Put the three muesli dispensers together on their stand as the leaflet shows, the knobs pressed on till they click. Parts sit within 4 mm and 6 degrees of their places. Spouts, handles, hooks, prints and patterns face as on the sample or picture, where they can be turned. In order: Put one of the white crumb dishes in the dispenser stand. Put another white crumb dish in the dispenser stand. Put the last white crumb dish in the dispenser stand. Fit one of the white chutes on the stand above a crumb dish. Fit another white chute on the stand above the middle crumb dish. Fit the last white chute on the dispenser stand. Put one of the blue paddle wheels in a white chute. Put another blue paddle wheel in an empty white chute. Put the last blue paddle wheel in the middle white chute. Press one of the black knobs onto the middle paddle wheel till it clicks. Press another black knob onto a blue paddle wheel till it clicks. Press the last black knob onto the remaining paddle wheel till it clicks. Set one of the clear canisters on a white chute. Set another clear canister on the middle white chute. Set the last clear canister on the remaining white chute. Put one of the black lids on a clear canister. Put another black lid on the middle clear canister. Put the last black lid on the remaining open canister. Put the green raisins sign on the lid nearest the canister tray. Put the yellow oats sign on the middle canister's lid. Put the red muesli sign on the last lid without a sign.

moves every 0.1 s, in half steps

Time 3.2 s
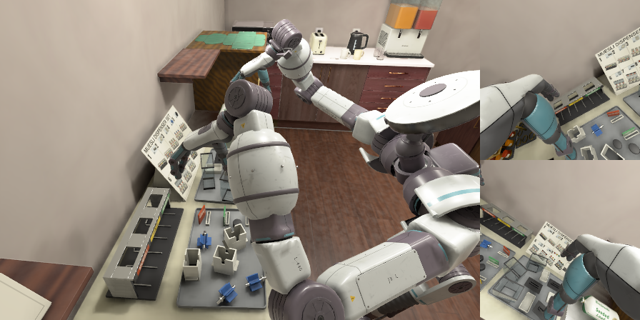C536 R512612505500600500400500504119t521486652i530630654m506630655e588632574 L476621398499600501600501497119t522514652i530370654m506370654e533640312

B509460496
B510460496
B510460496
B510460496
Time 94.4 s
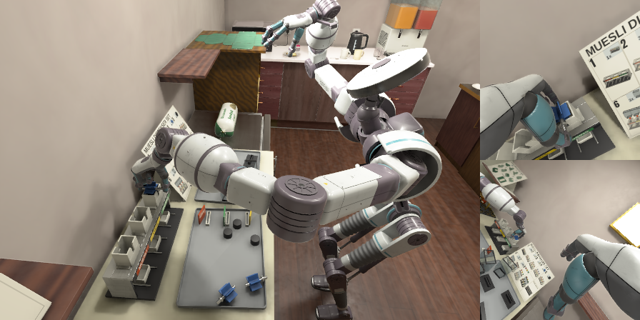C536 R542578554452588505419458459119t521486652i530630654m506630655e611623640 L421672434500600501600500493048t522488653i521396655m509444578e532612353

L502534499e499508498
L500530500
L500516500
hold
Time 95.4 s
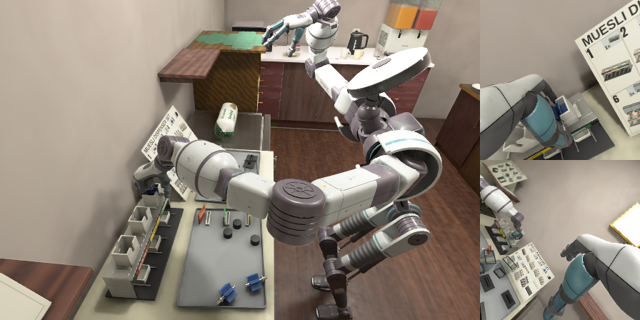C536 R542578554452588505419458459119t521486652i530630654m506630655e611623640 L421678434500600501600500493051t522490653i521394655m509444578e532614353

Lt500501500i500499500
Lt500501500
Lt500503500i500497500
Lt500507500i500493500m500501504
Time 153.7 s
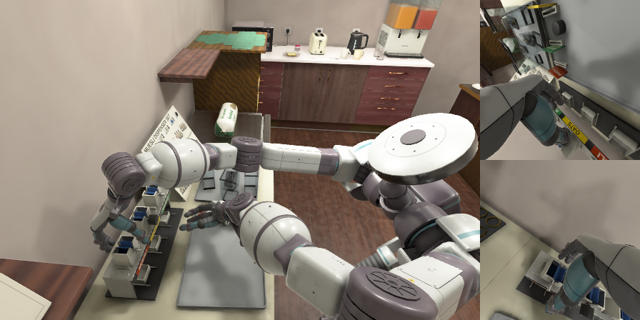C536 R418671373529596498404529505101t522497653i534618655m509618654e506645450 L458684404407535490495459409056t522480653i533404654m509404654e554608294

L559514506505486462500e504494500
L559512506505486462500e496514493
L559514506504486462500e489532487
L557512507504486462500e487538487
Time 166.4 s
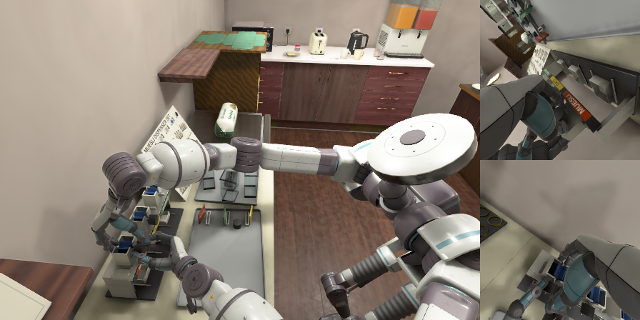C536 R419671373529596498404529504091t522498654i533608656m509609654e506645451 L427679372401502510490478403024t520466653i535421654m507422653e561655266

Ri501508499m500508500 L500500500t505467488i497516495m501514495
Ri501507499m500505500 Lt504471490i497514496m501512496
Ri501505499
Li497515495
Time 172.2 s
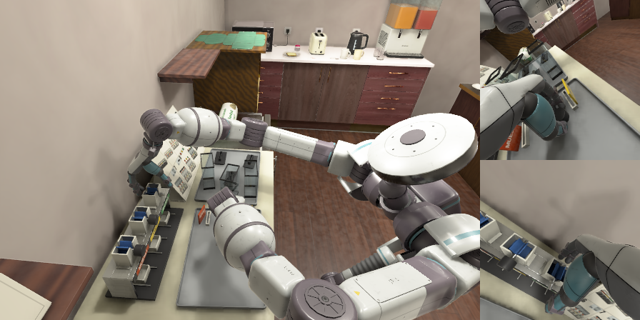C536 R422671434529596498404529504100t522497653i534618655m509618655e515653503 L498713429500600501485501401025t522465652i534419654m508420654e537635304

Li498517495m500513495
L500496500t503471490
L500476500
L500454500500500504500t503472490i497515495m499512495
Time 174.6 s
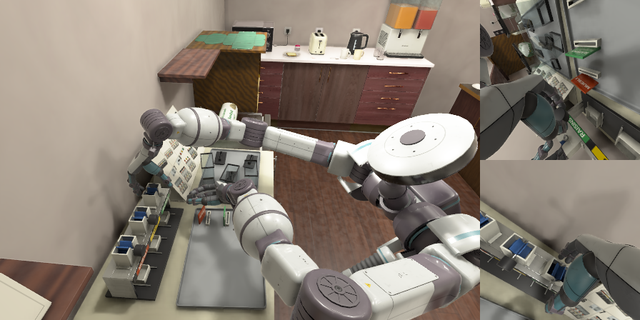C536 R422671434529596498404529504100t522497653i534618655m509618655e515653503 L456682432403525503489468406025t522465653i534419655m509420654e540628303

L442492500498508541500t503470490
L436492501500506536500e482582496
L437496503501504524500t504469489e487558504
L448498504500502513500e489534510
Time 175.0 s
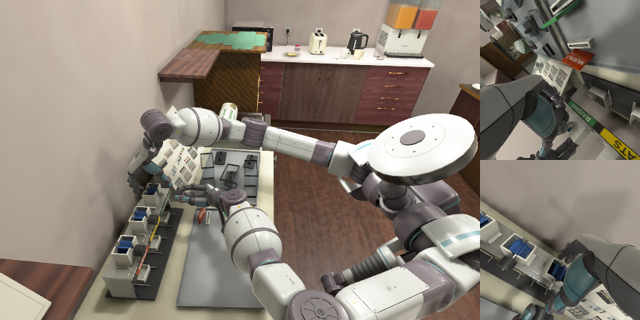C536 R422671433529596498404529504100t522497653i534618655m509618655e515653503 L444679433400502507493465407025t521465653i534419655m508420654e536643302

L470500502e495512507
L489500501t503471490i497517494m500512495e497506504
Lt502478494i498514496m500509497e500502500
Re500504500 Lt502477493
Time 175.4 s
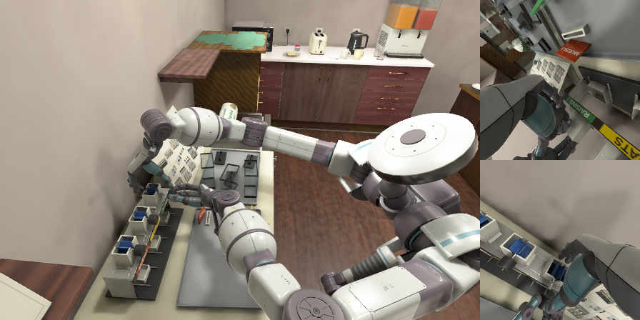C536 R422671434529596498404529504100t522497653i534618655m509618655e515652503 L440679433400499507493465407025t521465653i534419655m509420654e536644304

hold
L500506500500500500500t503476493m500510496
hold
Lt503474492i497516496m500511496
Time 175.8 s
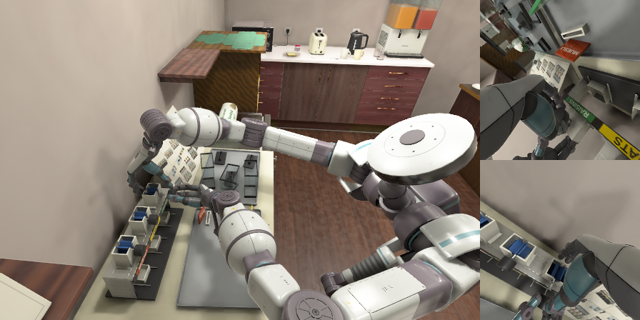C536 R422671434529596498404529504100t522497653i534618655m509618655e515653503 L439679433400499507494465407026t521465653i534419655m509420654e536645304

Li497516495
hold
L497500499i497515495
R504500500 L491500496500502496500
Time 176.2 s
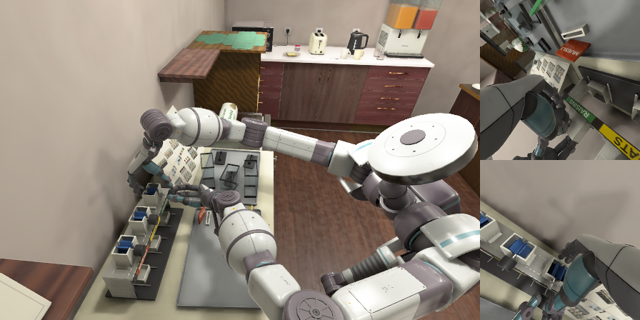C536 R422671434529596498404529504100t522497653i534618655m509618655e515653503 L440679433400499507494465407026t521465653i534419655m509420654e536645304

R511500499 L484498495501504493500
R513498500 L482496496t503473491i498516495
R511498499 L484498499t503474492i498515495
L483500502
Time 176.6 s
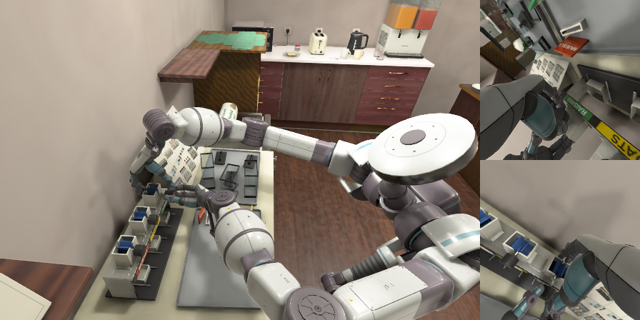C536 R425671434528596498404529504100t522497653i534618655m509618655e515653504 L436679432400502509491465407026t521465653i534419655m509420654e536643304

L483500502
L488500499
hold
Lt503473491i497516495
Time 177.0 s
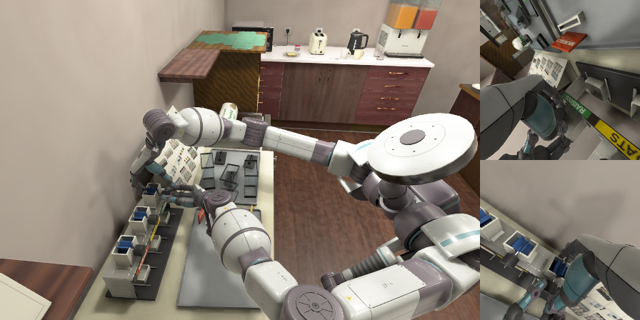C536 R425671433529596498404529504100t522497653i534618655m509618655e515653504 L434679432400502509491465407026t521465653i534419655m509420654e535643305

hold
Lt504471491m499512495
R503500501 L492500502
R506500499 L483500502
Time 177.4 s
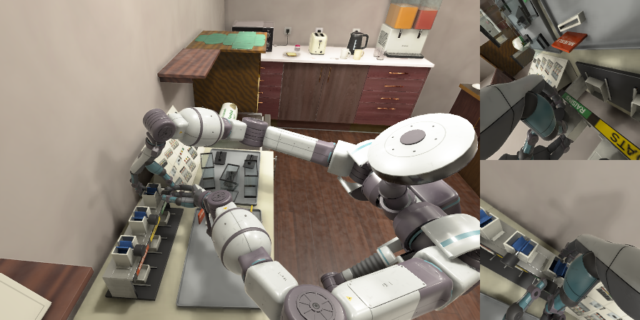C536 R425671433529596498404529504100t522497653i534618655m509618655e515653504 L434679432400502509491465407026t521465653i533419655m509420654e535643305

R509500500 L479500502t504470490i498517495m500512495
R509500500 L480500501
R511502499 L478498500t504466488i498520494m500514495
R513502498m500495500 L473500500t505462485i497522492m499516493
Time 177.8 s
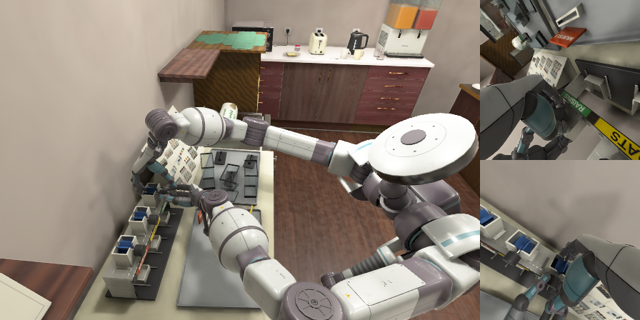C536 R426671433528596498404528504106t522497653i534623654m509623654e516653505 L431679433400502509491466407025t522465653i534419655m509420654e535643307

Ri499492502 L473502500t505458482i497522492m499519492
R508502498i499489502m501489501 L472504498
Ri499486503m501486501
Ri500484503m501484501
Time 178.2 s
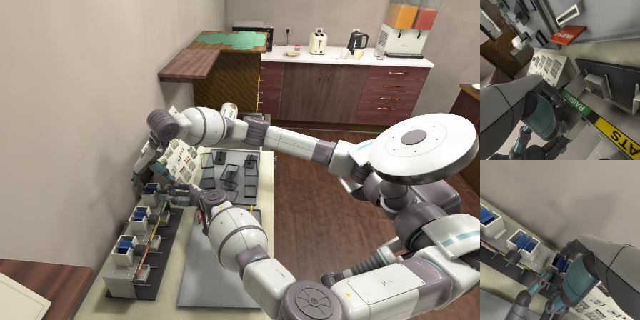C536 R427671433527596498404527505110t522497653i534627653m509627654e516654506 L431678433400502509490466407024t521465652i535420654m509421653e535643307

Ri500482503m500483501
Ri499481503m500481501
Ri499480503m500480501
Ri499479502m500480500 L470502499
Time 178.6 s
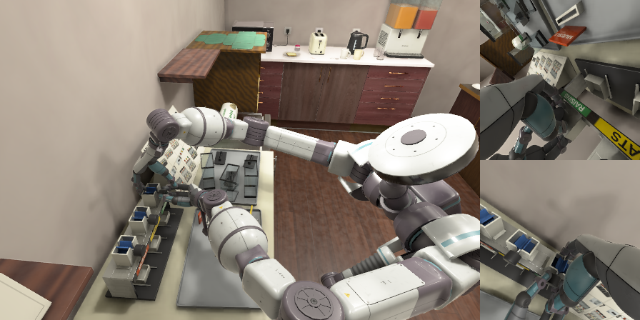C536 R427671433527596498404527505107t522498653i534625653m509625654e516654506 L431679433400502509490466407024t521465652i535420654m509421653e534643307

Ri499479502m500479500 L466500499
Ri499478502m500479500 L465500497
Ri499478502m500478500
Ri499477502m500478499
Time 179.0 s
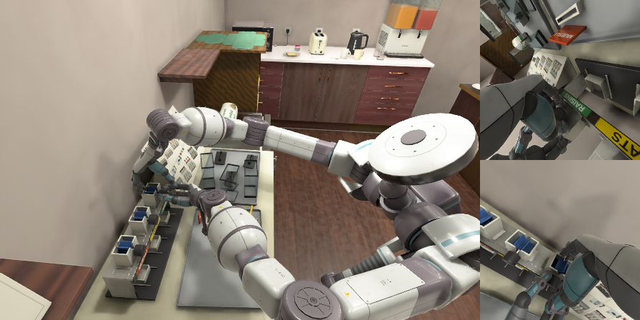C536 R426671434527596498404527505105t522497653i534622653m509623654e516654506 L430679433401502510490466407024t521466652i535421654m509421652e534643307

Ri499477502m500477499
Ri499476502m500477499
R512502496i499476502m500477499
R510502497i499476502m500476499 L470500497
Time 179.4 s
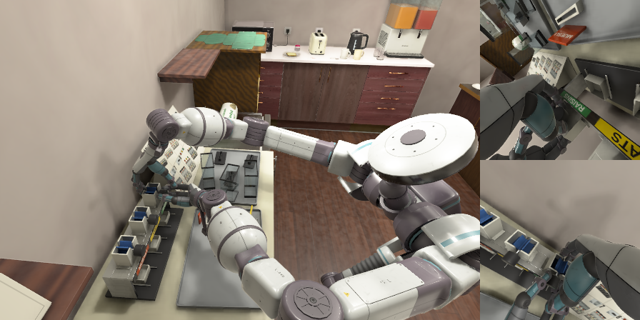C536 R426671434527596498404527505103t522497653i534621654m509621654e516654506 L430679433401502510490465407024t521466652i535421654m509422652e534643307

R504502498i498476502 L479500495
R496502497i498476502 L490498494
R492502497m500480498 L497498495496498500500e504470504
R493502499 L504498496489498501500e504452513
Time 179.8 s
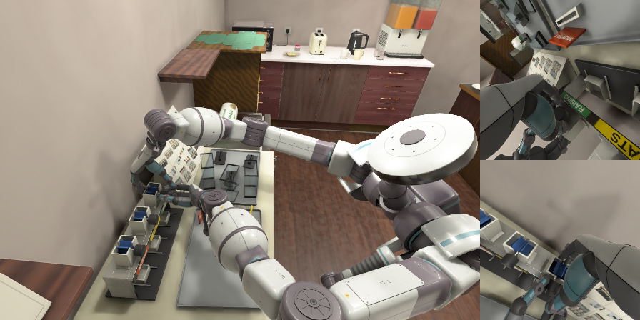C536 R424671433527596498404527505091t522497653i533609656m509608654e515653505 L431679433400502509491465407024t522465652i535420654m509421652e535641307

R494502501i499489501m500491499 L505496497485500501500
R494500501i500495500m500497500 L504496498484500499500
Ri500501500m500503501 L496500497484500499500
Ri500505500m500507501 L492500497487498500500
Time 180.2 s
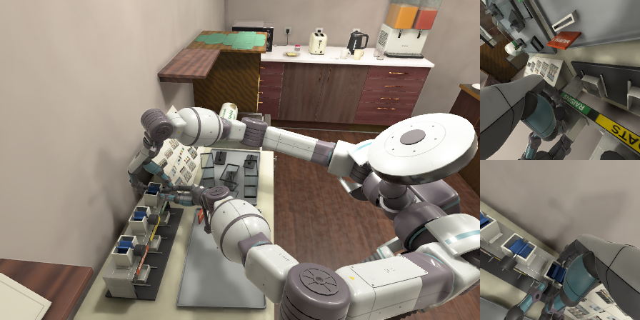C536 R423671433528596498404528504084t522497653i533601656m509601654e515653503 L432679433400502509491456411024t522465652i535420654m509421653e536631311

Ri500507500m500512501 L493500499491498500500t504462485i496519493m499516493
Ri500508499m500513500 Lt505459483i495522493m499518493
Ri500508499m500510500 L499500498499500498500t504461484i496520493m499517493
Ri500508499 Lt503467489i497517495m500514495
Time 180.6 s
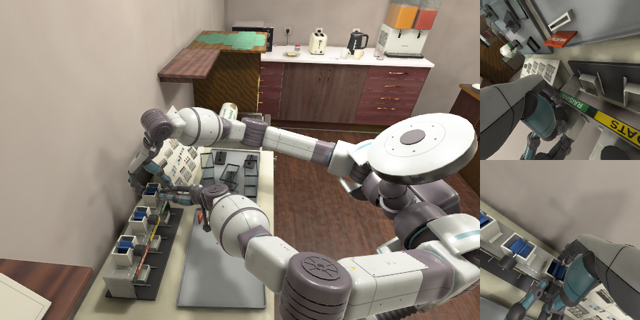C536 R423671434529596498404529504096t522498653i533612656m509616655e515653503 L431679433400503509491451413024t522465652i534419655m508421653e536627313

Ri500506499 Lt503471490i497516495m500512495
Rm500501500
hold
hold
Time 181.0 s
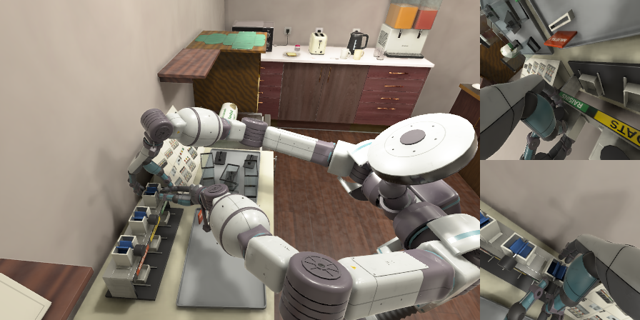C536 R423671434529596498404529504100t522497653i533618655m509618655e515653503 L431679433400503509491452413025t522465653i534419655m509421653e536626313

R500486500 Lt502477494i498512497m500509497
R500468500 Lt500492498i499504499m500503499
R502444499 Lt500500499i500499500m500499500
R508434498 Lt500500499
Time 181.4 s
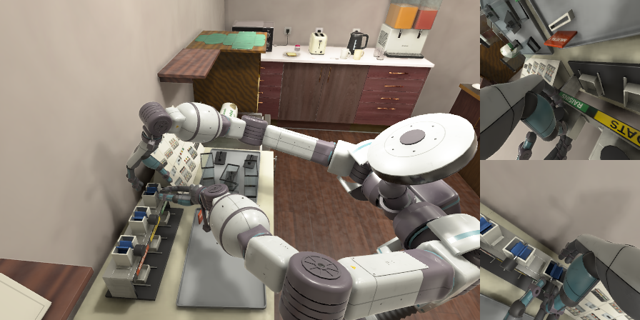C536 R423663434529596498404529504100t522497653i533618655m509618655e514650501 L431679433400503509491452413028t521467653i535418655m509419653e536626313

R530444496 Lt500501500i500499500m500499500
R551472495
R548498498 Lt500503500i500498500m500498500
R533514499 L503502501t500506500i499493499m500493500
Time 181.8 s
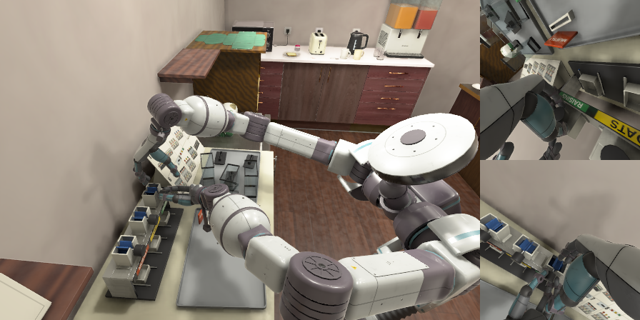C536 R432658433528596498404528504100t522497653i533618655m509618655e516647505 L432678433400503509491452413032t521469653i535416655m509418653e536626313

R515516499 L521502498t500509500i499489499m500487500
L542502495m500489501
L555498493i499496501m500495501
L551498495
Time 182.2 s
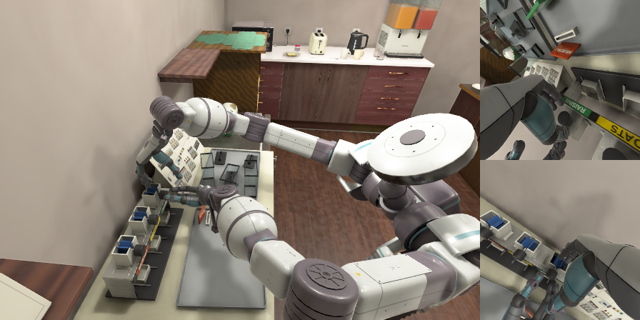C536 R433660433529596498404529504100t522497653i533618655m509618655e517649506 L440679432400503508491452413050t521477653i534406655m509406654e538627309

L533498499i500501500
hold
hold
L498502501
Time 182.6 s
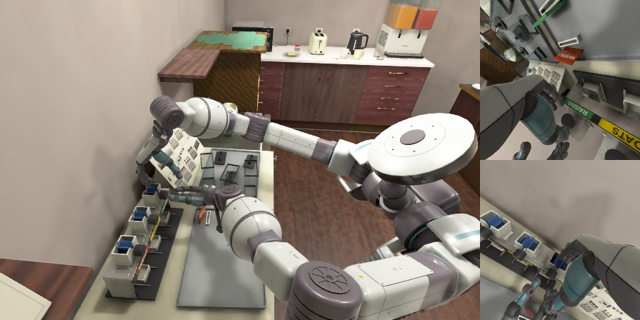C536 R433660433529596498404529504100t522497653i533618655m509618655e517648506 L442679432400503508491452413050t521477653i534407654m509407654e538626308

hold
hold
L500500500
R502500499
hold
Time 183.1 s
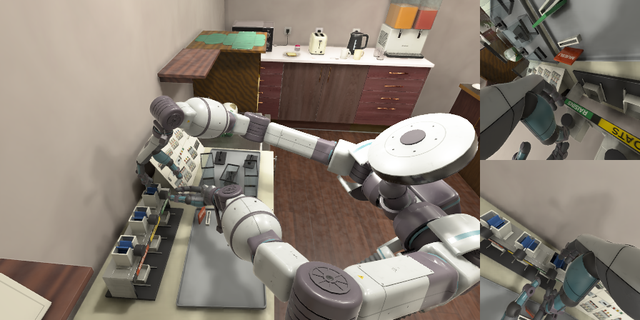C536 R433660433529596498404529504100t522497653i533618655m509618655e517648506 L443679432400503508491452413050t521477653i534407654m509407654e538627308

R500500500
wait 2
R500496500 L500496500
R500486500e501488497 L500488500e499504494
R502474499e504474498 L500474500e500504491
